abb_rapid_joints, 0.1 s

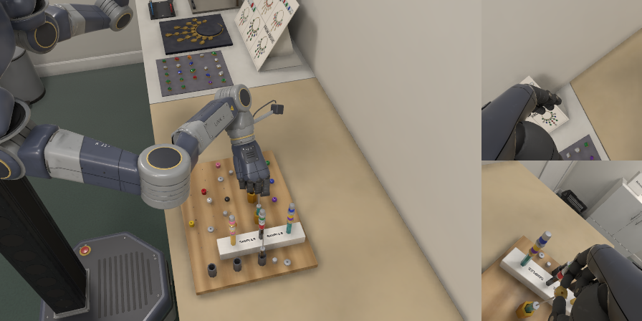R joints 20 84 -98 69 58 -106 133, 569 -211 166, 4 -3 -100, 10 -99 3, 5, tips 18 32 106, 18 60 108, 7 44 65, -10 42 57, -22 41 52. L joints 47 76 -28 93 52 -116 13, 505 339 417, 0 0 -100, -100 0 0, 96, tips 15 12 123, 21 -106 124, 4 -106 125, -13 -107 122, -28 -104 102. Torso joints 627. Base. Camera 390 -814 974, 15 65 -74, 97 -23 -1
T_ROB_R: MoveAbsJ [20.1,84.3,-98.4,68.8,58.1,-105.7,132.6], vmax, fine, tool0;
T_ROB_R: g_MoveTo 4.5;
T_ROB_R: Set_thumb [18.2,32.5,106.3];
T_ROB_R: Set_index [18.0,59.7,108.2];
T_ROB_R: Set_middle [6.6,44.2,64.5];
T_ROB_R: Set_ring [-9.8,41.7,57.5];
T_ROB_R: Set_little [-21.8,41.4,51.9];
T_ROB_L: MoveAbsJ [47.2,76.5,-27.5,93.2,51.5,-115.5,12.9], vmax, fine, tool0;
T_ROB_L: g_MoveTo 96.0;
T_ROB_L: Set_thumb [15.1,12.0,123.1];
T_ROB_L: Set_index [21.1,-105.7,124.2];
T_ROB_L: Set_middle [4.0,-106.2,125.3];
T_ROB_L: Set_ring [-12.5,-106.9,121.5];
T_ROB_L: Set_little [-28.1,-104.4,102.2];
Set_torso [626.8];
Set_base [0.0,0.0,0.0];

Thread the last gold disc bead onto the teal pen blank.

T_ROB_R: MoveAbsJ [19.9,82.9,-98.9,68.4,57.2,-105.0,133.1], vmax, fine, tool0;
T_ROB_R: g_MoveTo 0.0;
T_ROB_R: Set_thumb [18.4,35.6,104.3];
T_ROB_R: Set_index [19.0,55.2,106.2];
T_ROB_R: Set_middle [6.6,44.2,64.4];
T_ROB_R: Set_ring [-9.9,41.4,57.8];
T_ROB_R: Set_little [-21.5,41.4,51.8];
Set_base [0.1,0.1,0.0];
